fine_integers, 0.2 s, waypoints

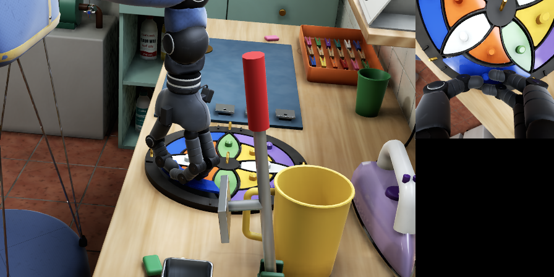R 651 -495 868, 0 0 -100, 87 -49 0, 2, tips 0 -14 159, 15 16 161, -15 5 158. Base. Camera 869 -1579 1522, -14 88 -46, 98 19 7
65123,-49466,86826,27092,15902,-31,237,0,-1429,15877,1517,1628,16083,-1517,489,15786,0,0,0

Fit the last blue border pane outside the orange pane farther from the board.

65140,-49444,86558,27241,15672,-37,0,0,-905,15555,1517,818,15681,-1517,532,15791,0,3,-1
